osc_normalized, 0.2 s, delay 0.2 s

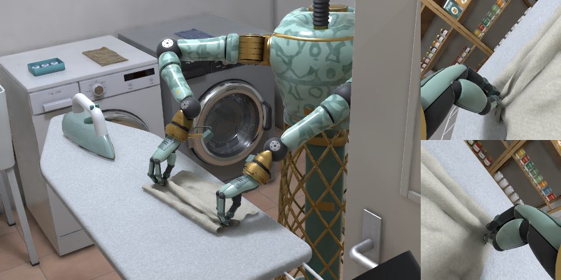R 376 -354 895, 5 -4 -100, 83 -56 7, 0, tips 12 41 101, 19 46 105, 4 47 103. L 523 -145 896, 26 -16 -95, -74 60 -30, 0, tips 16 -33 103, 18 -42 105, 4 -34 103. Camera 1613 223 1642, -85 -30 -42, -31 95 -6

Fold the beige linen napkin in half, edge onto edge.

[0.020, -0.012, 0.003, -0.020, -0.039, 0.001, 1.00, -0.017, -0.165, 0.072, 0.010, 0.125, 0.050, -0.001, 0.060, 0.025, 0.000, -0.005, 0.007, 0.000, 0.000, 0.000, 1.00, -0.018, 0.143, 0.066, 0.015, -0.157, 0.061, -0.003, -0.102, 0.031]
